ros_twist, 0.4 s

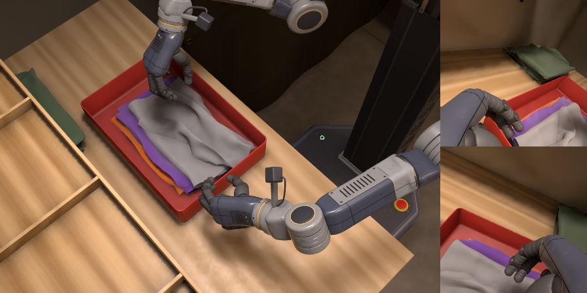R 432 -278 191, -12 27 -95, 99 -4 -14, 32, tips 15 23 124, 24 70 125, 6 70 125, -10 40 66, -21 39 60. L 505 -60 150, -39 -72 -57, -90 42 8, 24, tips 14 -28 124, 24 -66 125, 7 -67 125, -10 -40 66, -21 -39 60. Base. Camera 759 272 1079, -29 -37 -88, -74 67 -4

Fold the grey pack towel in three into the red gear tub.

right_twist: {linear: {x: 0.010, y: 0.143, z: -0.093}, angular: {x: -0.36, y: -0.02, z: 0.00}}
right_gripper: {position: 0.032}
right_thumb: {thumb_x: 0.000, thumb_y: 0.000, thumb_z: 0.000}
right_index: {index_x: 0.000, index_y: 0.000, index_z: 0.000}
right_middle: {middle_x: 0.000, middle_y: 0.000, middle_z: 0.000}
right_ring: {ring_x: 0.000, ring_y: 0.000, ring_z: 0.000}
right_little: {little_x: 0.000, little_y: 0.000, little_z: 0.000}
left_twist: {linear: {x: 0.000, y: 0.001, z: 0.000}, angular: {x: 0.00, y: 0.00, z: 0.00}}
left_gripper: {position: 0.024}
left_thumb: {thumb_x: 0.000, thumb_y: 0.000, thumb_z: 0.000}
left_index: {index_x: 0.000, index_y: 0.000, index_z: 0.000}
left_middle: {middle_x: 0.000, middle_y: 0.000, middle_z: 0.000}
left_ring: {ring_x: 0.000, ring_y: 0.000, ring_z: 0.000}
left_little: {little_x: 0.000, little_y: 0.000, little_z: 0.000}
cmd_vel: {linear: {x: 0.000, y: 0.000}, angular: {z: 0.000}}
